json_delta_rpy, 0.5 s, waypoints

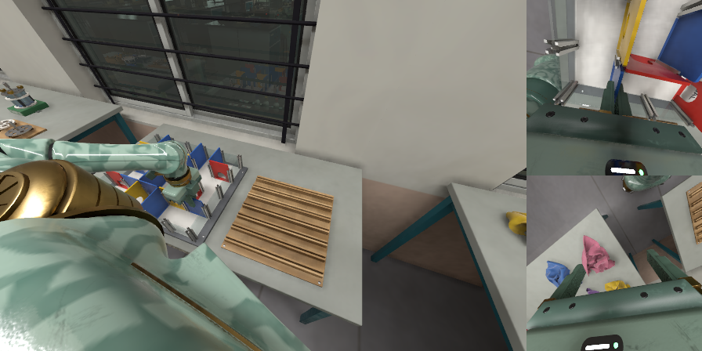R 404 -413 460, 0 0 -100, 0 100 0, 110. L 237 459 77, 1 0 -100, 94 34 1, 3. Base. Head 41 48. Camera 131 51 593, 51 44 -74, 65 -76 0

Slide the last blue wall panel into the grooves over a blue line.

{"right": {"position": {"x": -0.5, "y": 0.3, "z": 0.2}}, "left": {"position": {"x": -1.7, "y": 0.9, "z": -1.5}, "rotation": {"roll": 0.1, "pitch": 0.1, "yaw": -0.1}, "grip": 0.23}}
